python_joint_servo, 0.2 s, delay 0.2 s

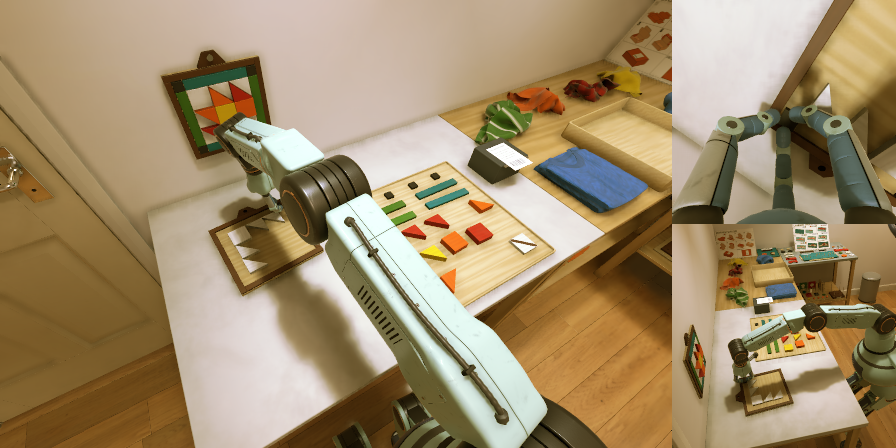R joints -10 60 40 -17 71 -83, 666 65 35, 4 -24 -97, -15 96 -24, 15, tips 0 -14 147, 15 7 147, -15 8 147. Torso joints 221. Base. Camera 45 177 664, 58 -27 -77, -43 -90 0
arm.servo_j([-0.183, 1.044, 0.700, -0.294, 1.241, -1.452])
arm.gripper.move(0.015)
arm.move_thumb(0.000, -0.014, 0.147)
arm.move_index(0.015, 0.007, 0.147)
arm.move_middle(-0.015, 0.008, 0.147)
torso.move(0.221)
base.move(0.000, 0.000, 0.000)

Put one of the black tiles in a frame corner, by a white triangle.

arm.servo_j([-0.179, 1.057, 0.675, -0.293, 1.251, -1.459])
arm.gripper.move(0.000)
arm.move_thumb(0.000, -0.013, 0.147)
arm.move_index(-0.003, 0.006, 0.139)
arm.move_middle(0.003, 0.004, 0.139)
